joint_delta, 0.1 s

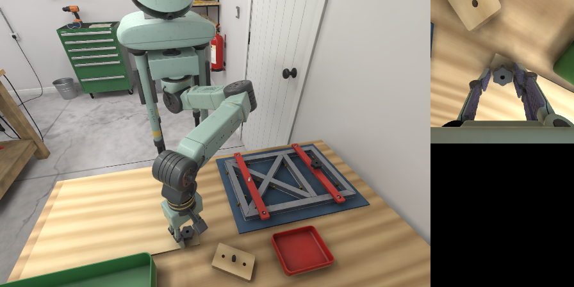R joints -35 109 94 84 70 89 -71, 789 -78 883, 0 0 -100, 39 -92 0, 46. Torso joints 591. Base. Camera 1090 -77 1428, -75 21 -63, 28 96 -2

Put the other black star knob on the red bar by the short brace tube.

R500500500500500500500460 B500500500
